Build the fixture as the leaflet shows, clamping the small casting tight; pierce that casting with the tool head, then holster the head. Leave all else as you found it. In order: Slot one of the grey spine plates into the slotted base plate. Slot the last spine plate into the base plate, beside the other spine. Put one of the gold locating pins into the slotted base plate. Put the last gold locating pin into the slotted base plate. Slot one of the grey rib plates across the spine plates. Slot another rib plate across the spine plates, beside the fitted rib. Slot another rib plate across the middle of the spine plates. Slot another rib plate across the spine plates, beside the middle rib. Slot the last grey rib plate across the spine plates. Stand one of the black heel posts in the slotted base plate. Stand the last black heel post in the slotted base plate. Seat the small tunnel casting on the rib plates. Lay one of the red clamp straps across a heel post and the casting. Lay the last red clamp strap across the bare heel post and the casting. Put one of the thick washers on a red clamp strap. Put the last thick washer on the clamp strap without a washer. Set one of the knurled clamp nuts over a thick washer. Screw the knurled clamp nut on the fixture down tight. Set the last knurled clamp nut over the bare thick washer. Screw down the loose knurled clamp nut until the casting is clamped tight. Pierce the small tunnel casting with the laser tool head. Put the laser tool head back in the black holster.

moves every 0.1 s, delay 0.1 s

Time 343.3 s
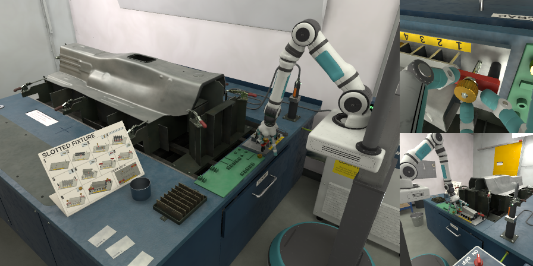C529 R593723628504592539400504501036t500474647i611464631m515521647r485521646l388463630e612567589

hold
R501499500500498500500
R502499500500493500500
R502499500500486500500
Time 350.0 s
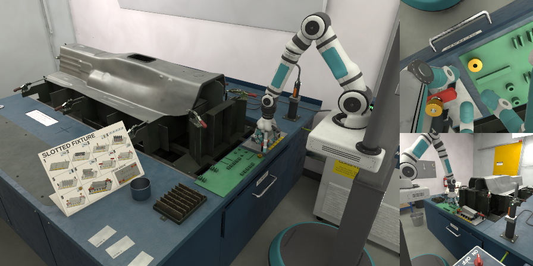C529 R586717609500600501415500552037t500473647i610465632m515521647r485522647l387463629e620560586

R498507490500508501500
R500502496
hold
hold
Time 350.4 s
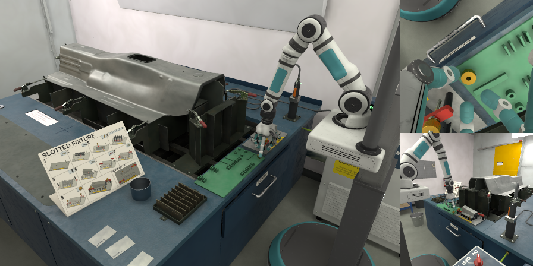C529 R585720604500600500421500561037t500473647i610465632m515521647r485522647l387463629e616562585

hold
R500503502
R499508505
R497516509500501500500
R496522512
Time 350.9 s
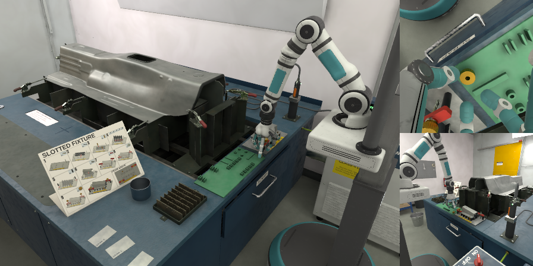C529 R584723606500600500421500561037t500473647i610465632m515521647r485522647l387463629e614564586

R497525511
R498524507
R500519503
R501513501
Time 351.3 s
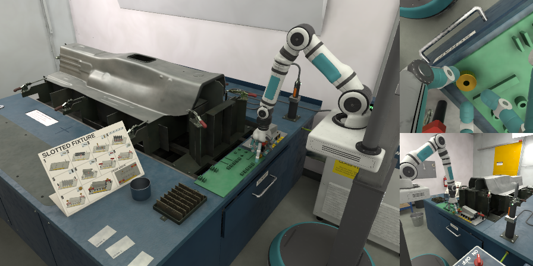C529 R582734610500600500421500562037t500473647i610465632m515521647r485522647l387463629e608573592

R501509501
R501507500500500501500
R501504500
hold
